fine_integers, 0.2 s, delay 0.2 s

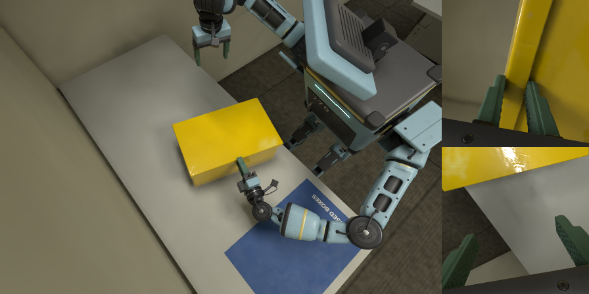R 449 -330 413, 0 0 -100, 98 -19 0, 89. L 506 -41 150, -19 -98 1, 0 -1 -100, 24. Base. Camera 785 238 1022, -26 -38 -89, -84 54 1
44925,-33000,41281,24223,19985,28,8908,50578,-4074,14993,-2025,-21131,21341,2406,0,0,0

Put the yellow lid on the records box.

45109,-32425,40577,24209,20013,8,8508,50589,-4073,14807,-2030,-21145,21351,4207,24,-15,-1
